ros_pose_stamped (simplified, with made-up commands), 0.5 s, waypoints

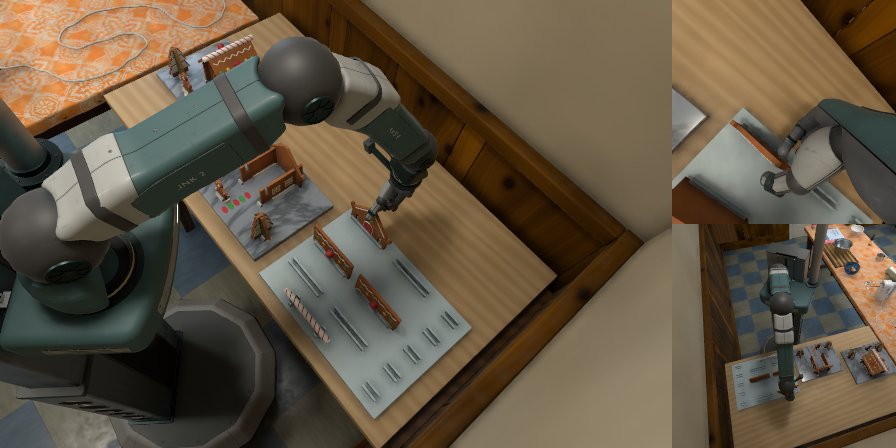R 531 227 104, -48 -36 -80, 64 48 -60, 12, tips 15 19 124, 20 49 107, 6 44 68. Base. Camera 340 -249 998, 10 45 -89, 100 -5 8
pose: {position: {x: 0.5308, y: 0.2272, z: 0.1039}, orientation: {x: -0.424, y: -0.848, z: 0.284, w: 0.142}}
gripper: {position: 0.0122}
thumb: {thumb_x: 0.0153, thumb_y: 0.0194, thumb_z: 0.1245}
index: {index_x: 0.0196, index_y: 0.0494, index_z: 0.1067}
middle: {middle_x: 0.0064, middle_y: 0.0438, middle_z: 0.0681}
base: {forward: 0.0000, left: 0.0000, turn_left: 0.000}

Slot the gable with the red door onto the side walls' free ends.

pose: {position: {x: 0.5325, y: 0.2290, z: 0.0957}, orientation: {x: -0.427, y: -0.848, z: 0.282, w: 0.141}}
gripper: {position: 0.0077}
thumb: {thumb_x: 0.0171, thumb_y: 0.0244, thumb_z: 0.1245}
index: {index_x: 0.0194, index_y: 0.0497, index_z: 0.1067}
middle: {middle_x: 0.0062, middle_y: 0.0438, middle_z: 0.0687}
